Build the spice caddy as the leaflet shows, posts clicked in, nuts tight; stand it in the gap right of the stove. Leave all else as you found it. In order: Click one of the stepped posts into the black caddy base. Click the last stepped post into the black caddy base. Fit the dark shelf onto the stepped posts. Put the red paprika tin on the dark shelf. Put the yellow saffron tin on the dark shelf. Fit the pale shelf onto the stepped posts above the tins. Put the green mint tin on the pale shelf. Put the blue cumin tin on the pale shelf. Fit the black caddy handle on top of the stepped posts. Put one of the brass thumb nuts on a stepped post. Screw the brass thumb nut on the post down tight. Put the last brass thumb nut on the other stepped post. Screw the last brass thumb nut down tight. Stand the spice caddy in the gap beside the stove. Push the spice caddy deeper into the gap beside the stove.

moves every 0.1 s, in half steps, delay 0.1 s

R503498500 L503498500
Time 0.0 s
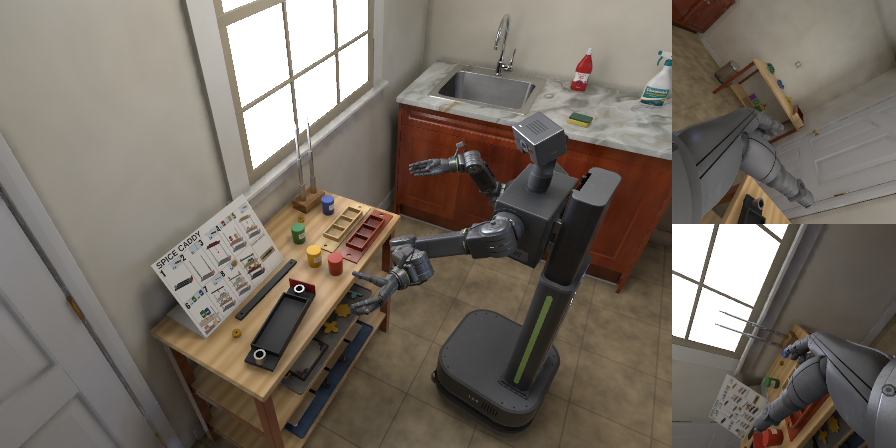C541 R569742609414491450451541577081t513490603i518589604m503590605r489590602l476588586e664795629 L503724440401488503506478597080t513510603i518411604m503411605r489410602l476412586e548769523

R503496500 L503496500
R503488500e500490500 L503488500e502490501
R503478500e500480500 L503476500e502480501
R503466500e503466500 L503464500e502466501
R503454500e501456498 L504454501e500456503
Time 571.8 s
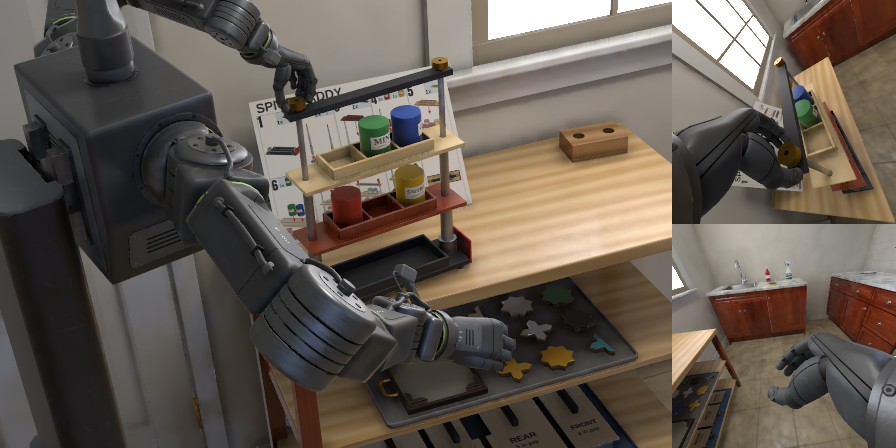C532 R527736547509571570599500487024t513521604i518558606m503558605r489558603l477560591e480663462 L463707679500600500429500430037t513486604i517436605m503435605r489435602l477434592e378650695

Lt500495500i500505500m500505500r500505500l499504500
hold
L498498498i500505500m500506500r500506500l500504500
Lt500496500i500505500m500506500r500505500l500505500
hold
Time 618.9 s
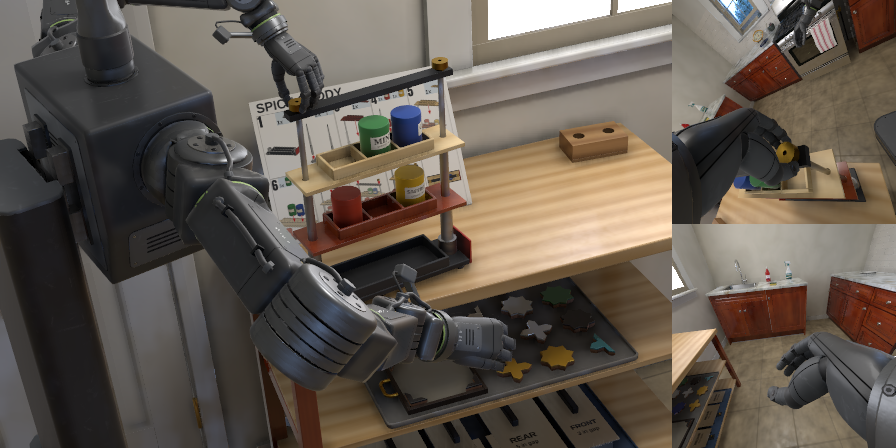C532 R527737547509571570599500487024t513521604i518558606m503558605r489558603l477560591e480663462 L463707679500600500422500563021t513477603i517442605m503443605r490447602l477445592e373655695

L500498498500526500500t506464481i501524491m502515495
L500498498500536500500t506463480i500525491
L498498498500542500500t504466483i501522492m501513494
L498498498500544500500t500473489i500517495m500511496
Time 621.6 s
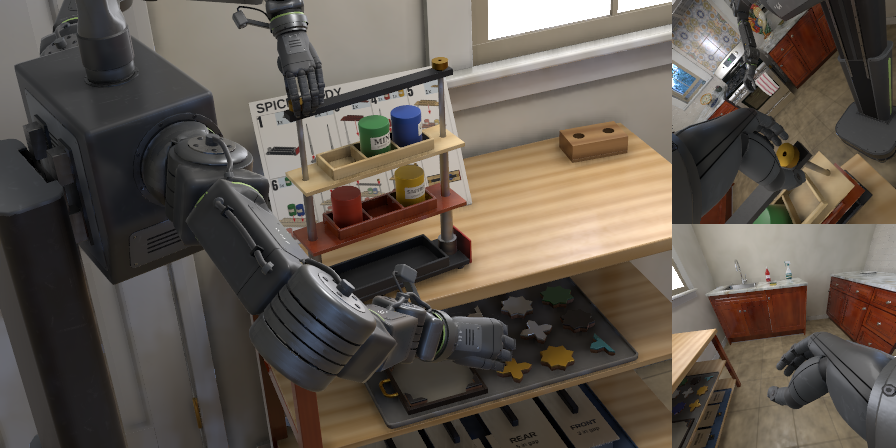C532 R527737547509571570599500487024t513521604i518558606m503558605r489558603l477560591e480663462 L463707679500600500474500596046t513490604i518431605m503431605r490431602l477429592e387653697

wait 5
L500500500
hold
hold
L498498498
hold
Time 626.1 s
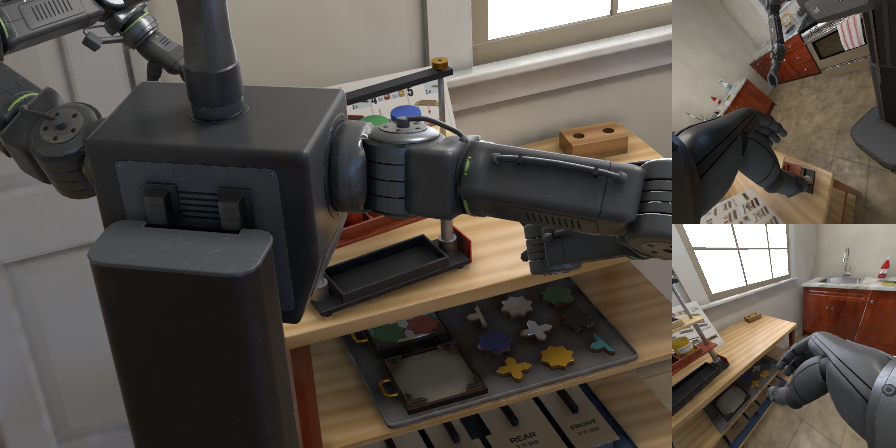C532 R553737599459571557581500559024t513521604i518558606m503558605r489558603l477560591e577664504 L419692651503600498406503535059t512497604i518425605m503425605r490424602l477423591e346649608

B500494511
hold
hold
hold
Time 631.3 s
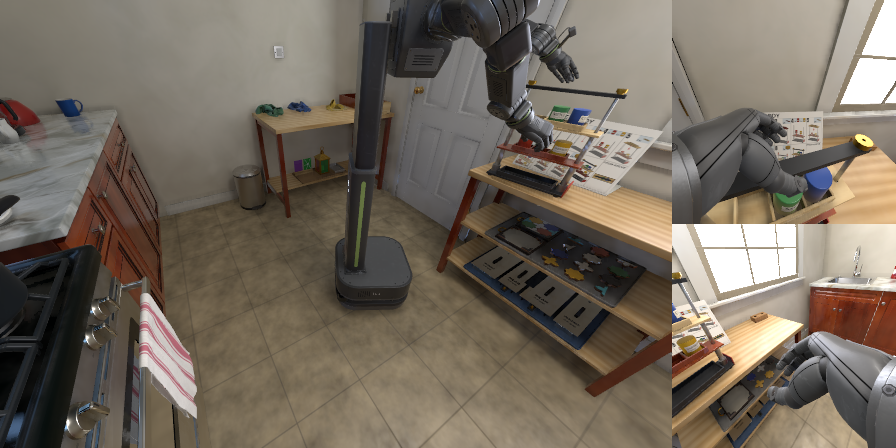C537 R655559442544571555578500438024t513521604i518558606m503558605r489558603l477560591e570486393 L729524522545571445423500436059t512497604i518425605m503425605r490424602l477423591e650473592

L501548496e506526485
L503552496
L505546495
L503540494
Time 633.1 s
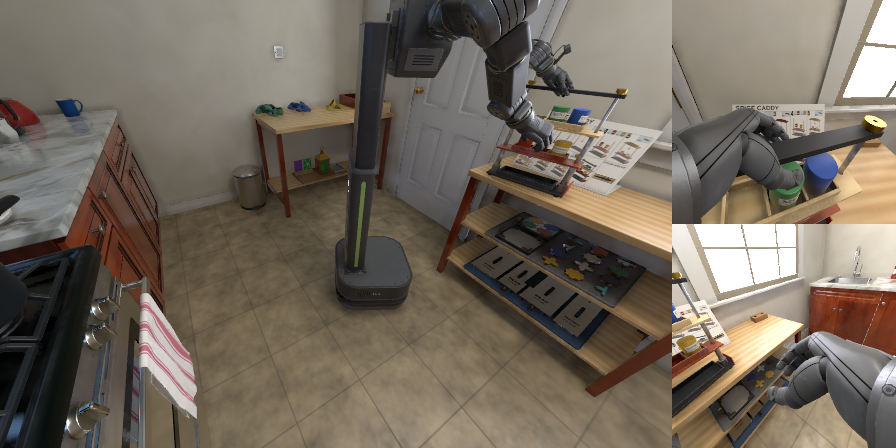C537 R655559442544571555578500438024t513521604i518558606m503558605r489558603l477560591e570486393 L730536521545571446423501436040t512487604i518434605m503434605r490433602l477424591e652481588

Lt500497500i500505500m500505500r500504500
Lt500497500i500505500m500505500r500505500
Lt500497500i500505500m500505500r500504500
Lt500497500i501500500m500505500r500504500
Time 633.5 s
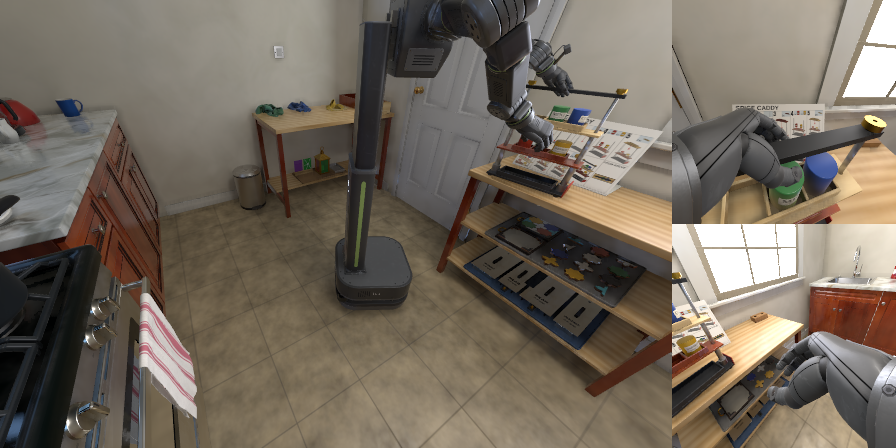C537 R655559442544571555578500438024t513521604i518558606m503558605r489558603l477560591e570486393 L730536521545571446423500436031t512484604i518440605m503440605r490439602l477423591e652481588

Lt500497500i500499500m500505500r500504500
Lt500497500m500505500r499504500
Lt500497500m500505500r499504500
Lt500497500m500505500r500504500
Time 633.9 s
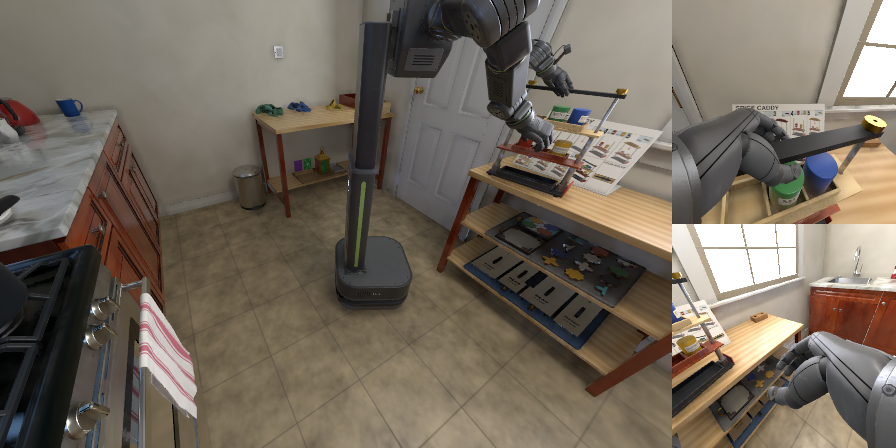C537 R655559442544571555578500438024t513521604i518558606m503558605r489558603l477560591e570486393 L730536521545571446423500436024t513480604i518440605m503447605r489445602l477423591e652481588

Lt500497500m500505500r500504500
Lt500497500m500505500r500505500
Lt500497500m500505500r500504500
Lt500497500m500505500r500505500
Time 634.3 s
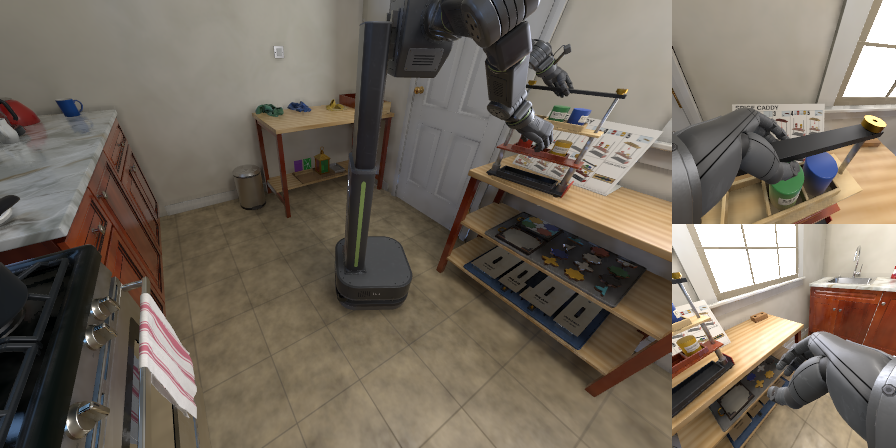C537 R655559442544571555578500438024t513521604i518558606m503558605r489558603l477560591e570486393 L730536521545571446423500436019t513477604i518439605m503452605r489449602l477423591e652481588

Lt501492498i500505499m500503499r500501500l500503501
Lt503473488i499516495m501508495l500504501
Lt506458474i499525490m501513491l500504501
Lt508456470i499527489m501513492l500503501
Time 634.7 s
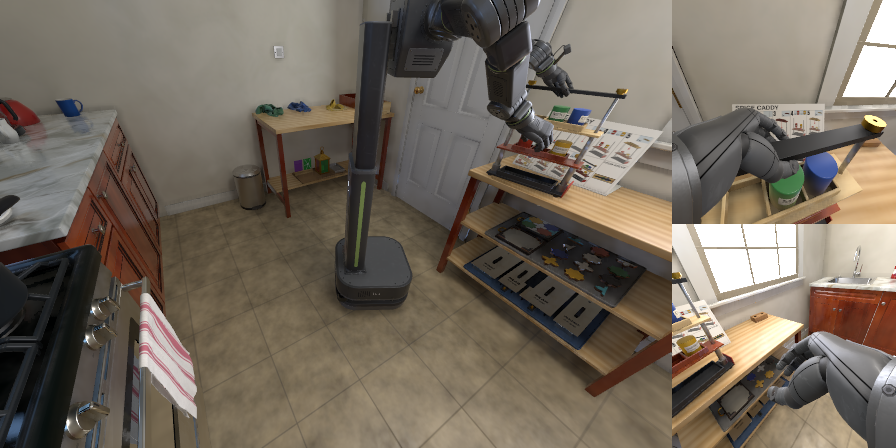C537 R655559442544571555578500438024t513521604i518558606m503558605r489558603l477560591e570486393 L730536521545571446423500436013t512474604i517442605m503455605r489452602l477426592e652481588

L496496501i500527489m500513493r500501500l500503501
hold
Lm499509496l501501500
Lm501505498
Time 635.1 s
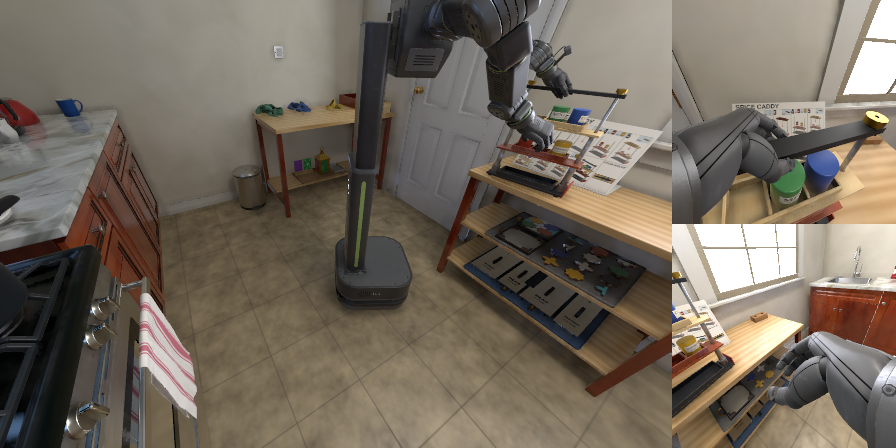C537 R655559442544571555578500438024t513521604i518558606m503558605r489558603l477560591e570486393 L730537521544572447423500437005t510470602i517444604m503460602r490452602l477428593e652481588

hold
hold
L496462501
L497432504i500525489m500508496e497466504
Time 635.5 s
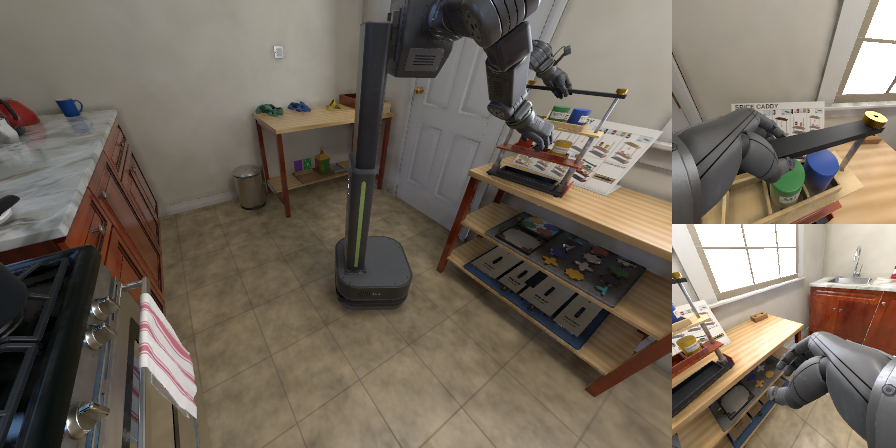C537 R655559442544571555578500438024t513521604i518558606m503558605r489558603l477560591e569486393 L730537521544572446422500437006t511470602i517444604m504458603r490453602l477428592e652481588

L501406510497500496500t509460471m500510494l500501500e494450511
L499400520497504496500
L501402534496508497500
L506420545498510498500
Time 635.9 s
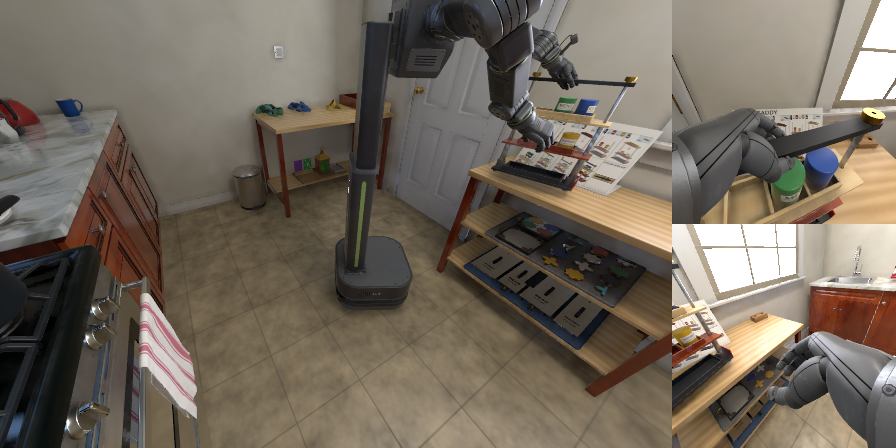C537 R655559442544571555578500438024t513521604i518558606m503558605r489558603l477560591e569486393 L732527521544571445422500437005t511469602i517444605m504458603r490453602l477429592e651474590

L512442548498512498500
L512464544500512498500
L508476531498510498500
Le497494510
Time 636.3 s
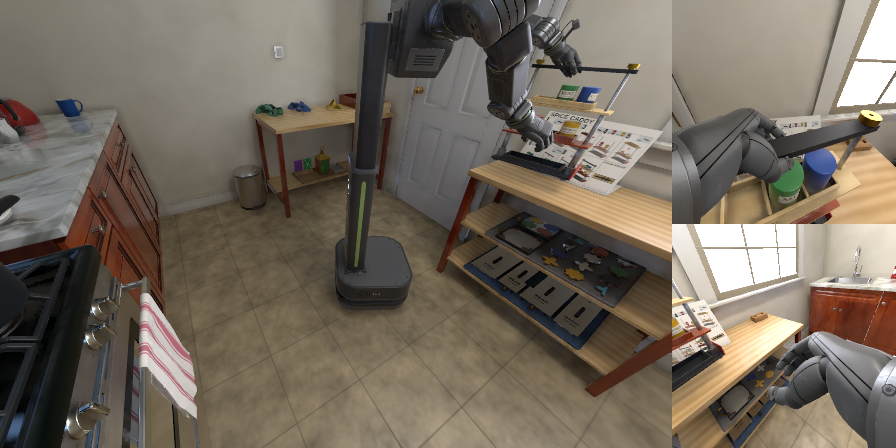C537 R655559442544571555578500438024t513521604i518558606m503558605r489558603l477560591e569486393 L734518528540571443418500443005t510469602i516443605m503459602r490453602l477429592e648470597

hold
hold
hold
hold
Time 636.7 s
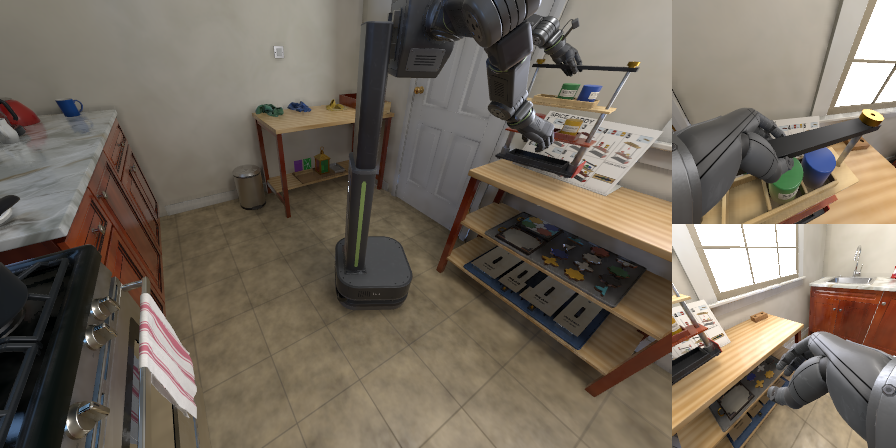C537 R655559442544571555578500438024t513521604i518558606m503558605r489558603l477560591e569486393 L735518529539571441417500444005t509469602i516443605m503459602r490453602l477429592e648470597

hold
hold
hold
hold
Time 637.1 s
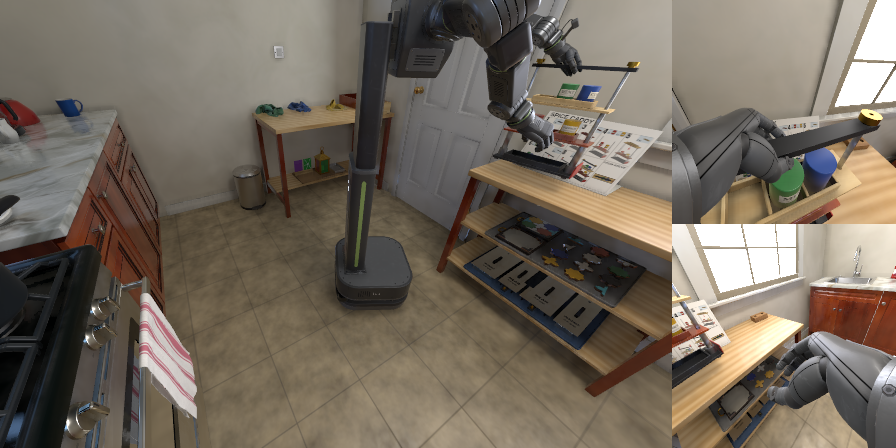C537 R655559442544571555578500438024t513521604i518558606m503558605r489558603l477560591e569486393 L735518529539571441417499444005t510469602i516443605m503459602r490453602l477429592e648470597

hold
hold
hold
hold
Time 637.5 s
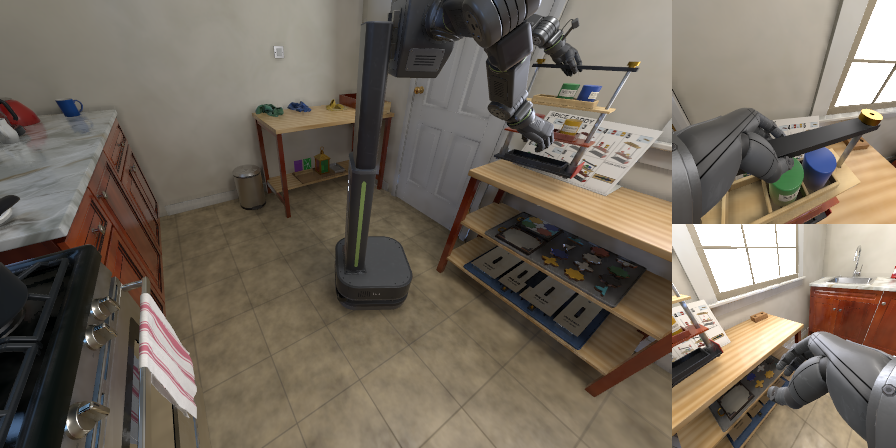C537 R655559442544571555578500438024t513521604i518558606m503558605r489558603l477560591e569486393 L735518529539571441417499444005t509469602i516443605m503459602r490453602l477429592e648470597

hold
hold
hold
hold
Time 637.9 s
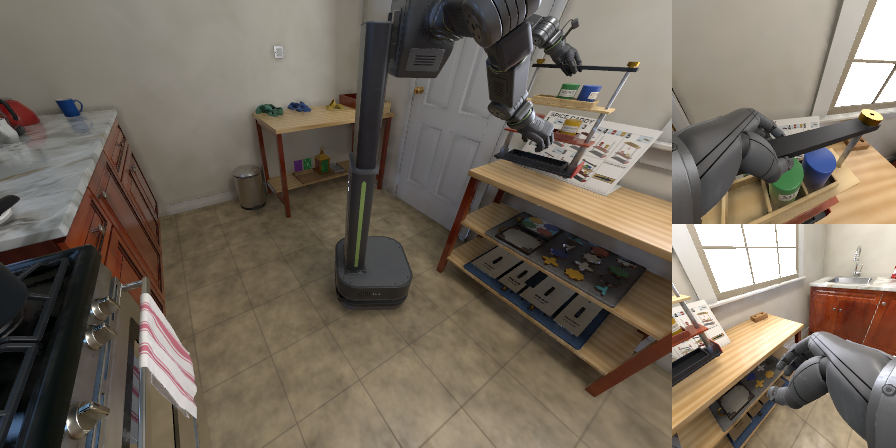C537 R655559442544571555578500438024t513521604i518558606m503558605r489558603l477560591e569486393 L735518529539571441417499444005t509469602i516443605m503459602r490453602l477429592e648470597

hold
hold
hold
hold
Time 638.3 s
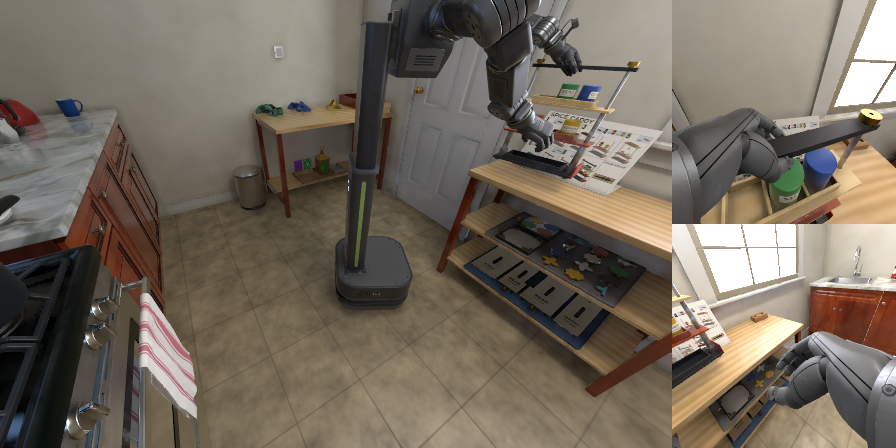C537 R655559442544571555578500438024t513521604i518558606m503558605r489558603l477560591e569486393 L735518529539571441417499444005t510469602i516443605m503459602r490453602l477429592e648470597

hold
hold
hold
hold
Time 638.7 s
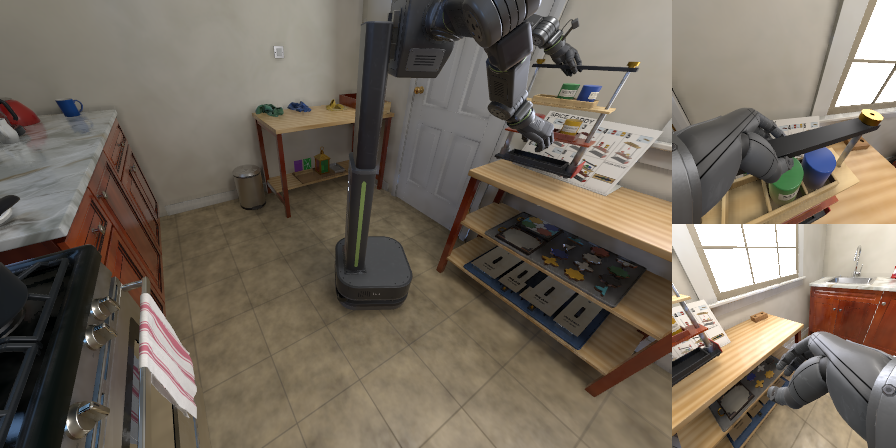C537 R655559442544571555578500438024t513521604i518558606m503558605r489558603l477560591e569486393 L735518529539571441417499444005t509469602i516443605m503459602r490453602l477429592e648470597

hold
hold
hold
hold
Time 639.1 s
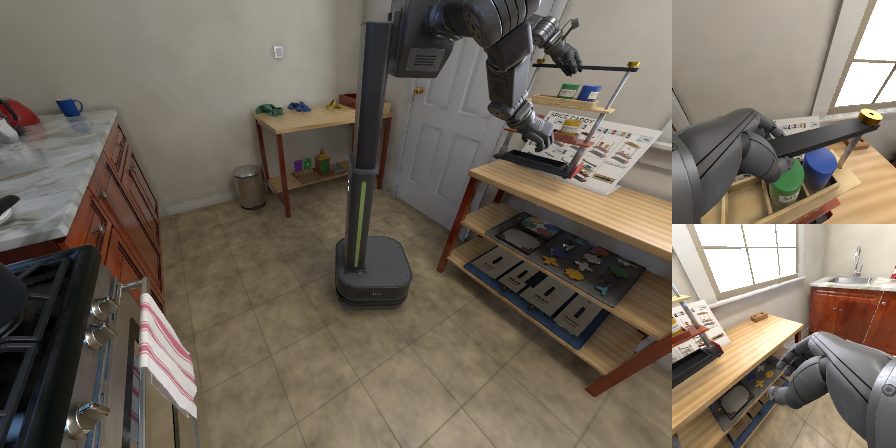C537 R655559442544571555578500438024t513521604i518558606m503558605r489558603l477560591e569486393 L735518529539571441417499444005t510469602i516443605m503459602r490453602l477429592e648470597

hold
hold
L491486505
hold
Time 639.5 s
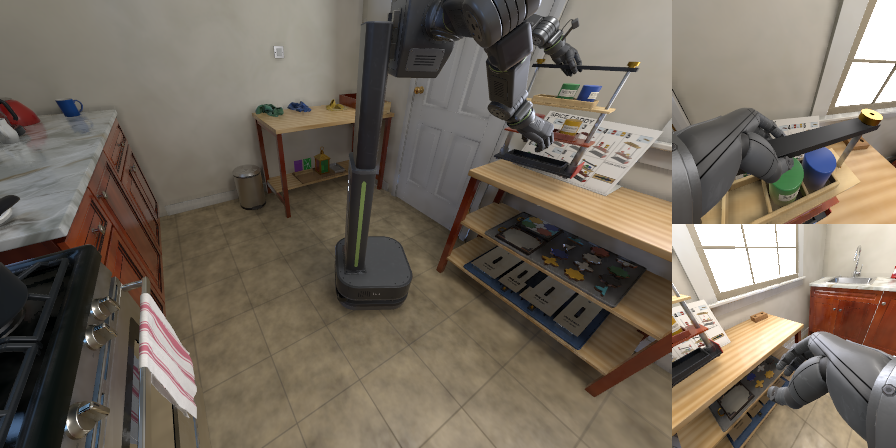C537 R655559442544571555578500438024t513521604i518558606m503558605r489558603l477560591e569486393 L735518529539571441417499444005t509469602i516443605m503459602r490453602l477429592e648470597

hold
hold
hold
hold
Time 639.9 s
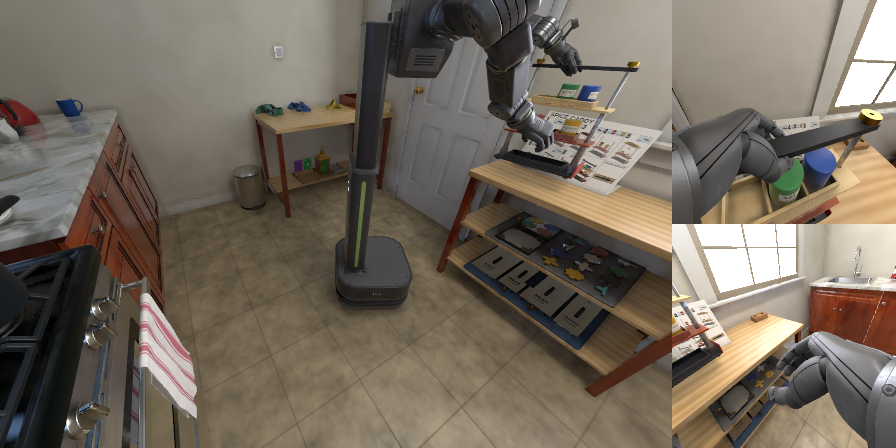C537 R655559442544571555578500438024t513521604i518558606m503558605r489558603l477560591e569486393 L735518529539571441417499444005t509469602i516443605m503459602r490453602l477429592e648470597

hold
hold
B500500499
B500500496
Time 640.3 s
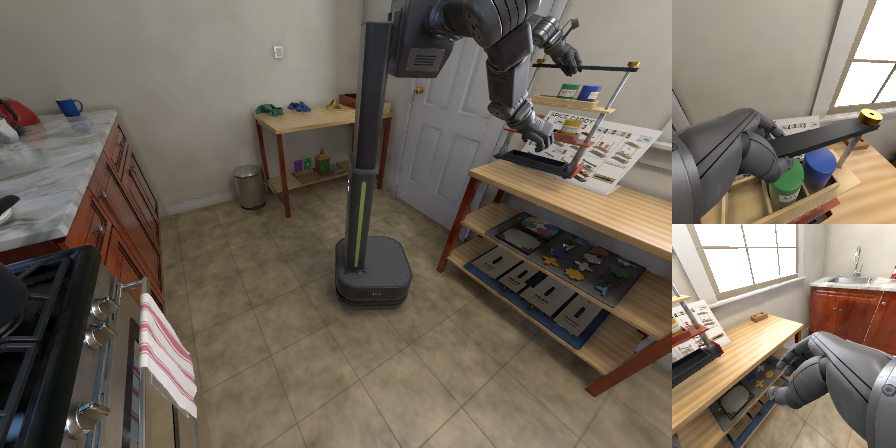C537 R655559442544571555578500438024t513521604i518558606m503558605r489558603l477560591e569486393 L735518529539571441417499444005t510469602i516443605m503459602r490453602l477429592e648470597

B501499492
B501498487
B501498483
B501498479
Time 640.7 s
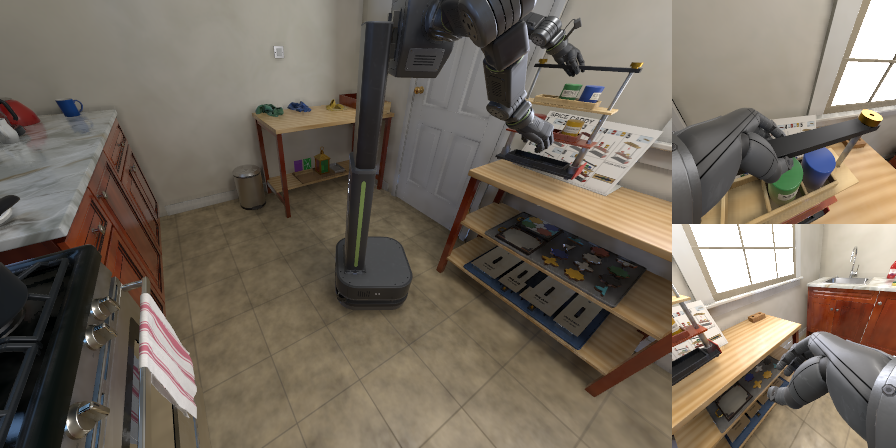C537 R653559439546571554576500435024t513521604i518558606m503558605r489558603l477560591e565486393 L735518524537571440415499447005t509469602i516443605m503459602r490453602l477429592e651470593

B501497475
L491486505 B502497470
B502497466
B502496462
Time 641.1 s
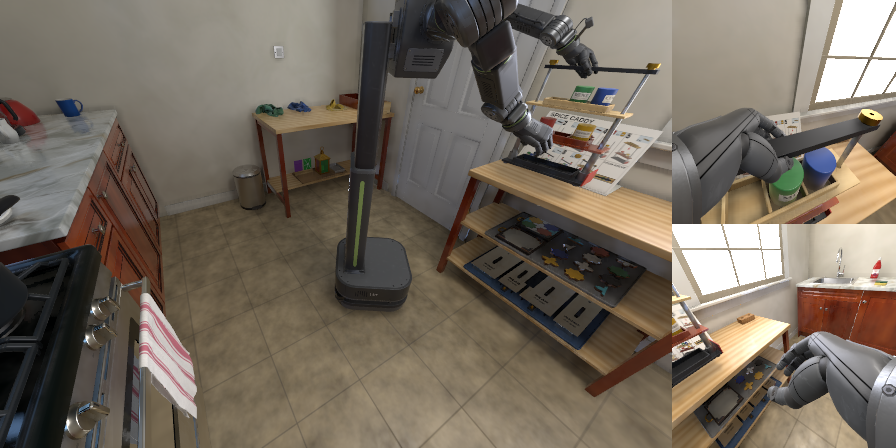C537 R646559430550571550571500429024t513521604i518558606m503558605r489558603l477560591e554486391 L736518508532571437411499454005t509469602i516443605m503459602r490453602l477429592e658470583

B502495459
L491486505497500496500 B503495455
B503495451
B503494447
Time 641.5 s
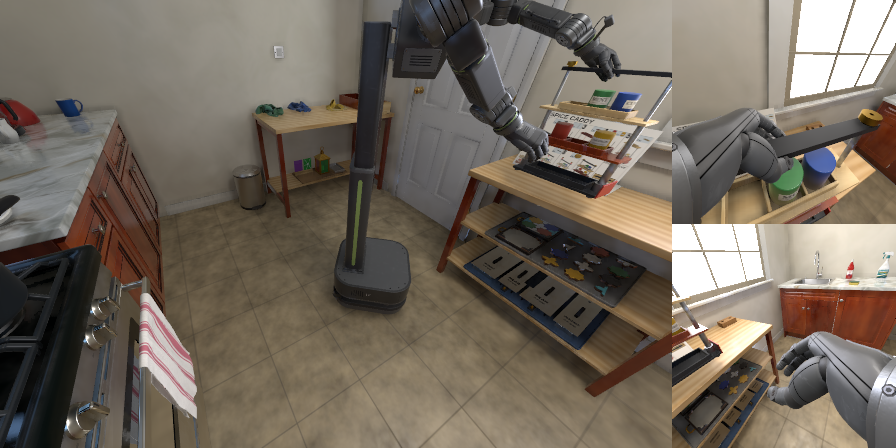C537 R637559419555571544562500422024t513521604i518558606m503558605r489558603l477560591e542486391 L734518487525571434407500464005t509469602i516443605m503459602r490453602l477429592e664470572

B503493444
B503493441
B503493438
B503493435
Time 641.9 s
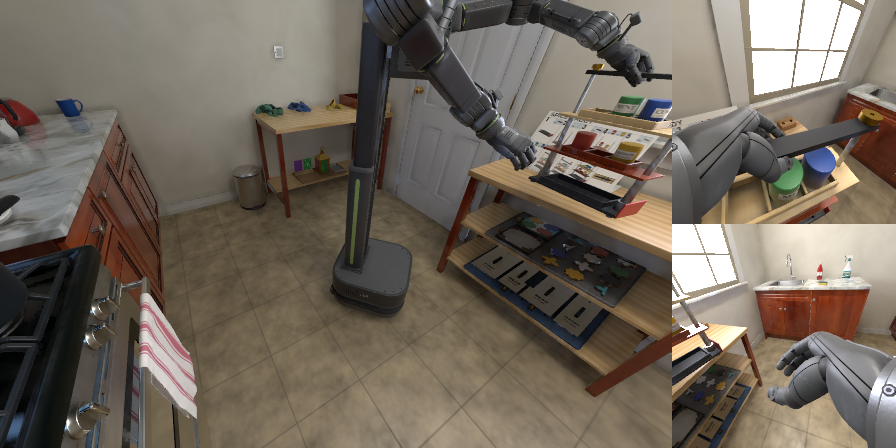C537 R620559405562571534548500412024t513521604i518558606m503558605r489558603l477560591e521486393 L727518455514570430402500480005t509469602i516443605m503459602r490453602l477429592e673470551

B503493432
B504492429
B504492427
B504492425
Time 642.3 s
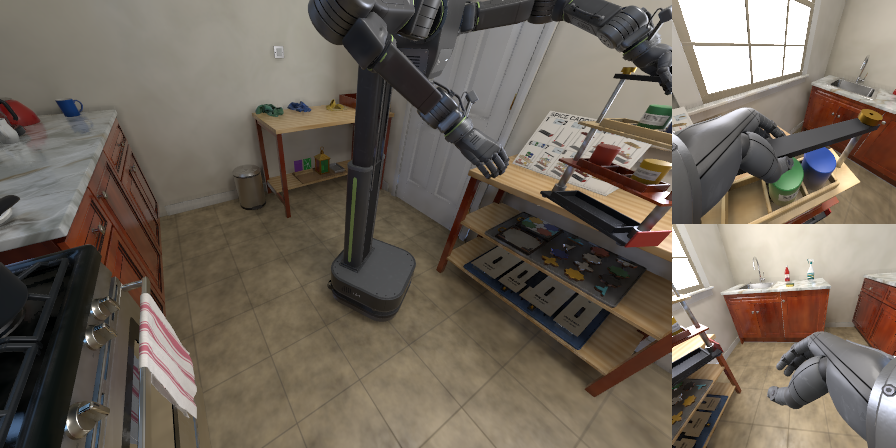C537 R595559392567571521529500404024t513521604i518558606m503558605r489558603l477560591e497486401 L711518419499570429400500501005t509469602i516443605m503459602r490453602l477429592e678470524

L495486507 B504491423
B504491420
B504491419
B504491418
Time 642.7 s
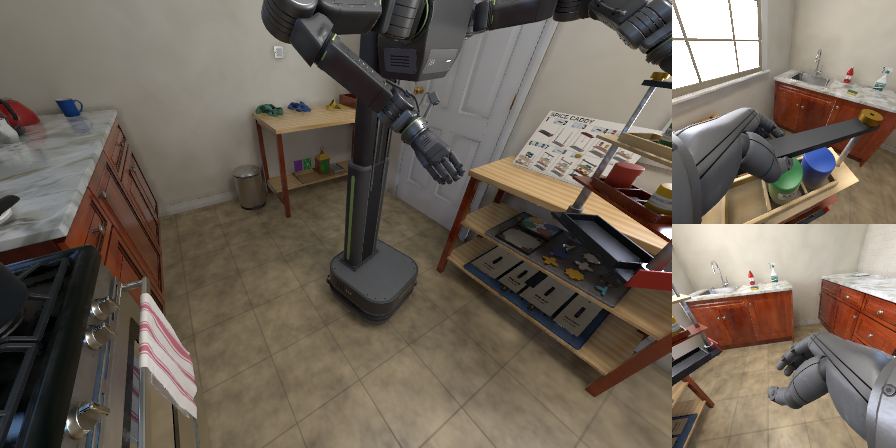C537 R566559383570571504506500400024t513521604i518558606m503558605r489558603l477560591e472486415 L684518382483570431403500524005t509469602i516443605m503459602r490453602l477429592e676470492

B504491417
L498486512498500500500 B504490415
B505490414
B505490414
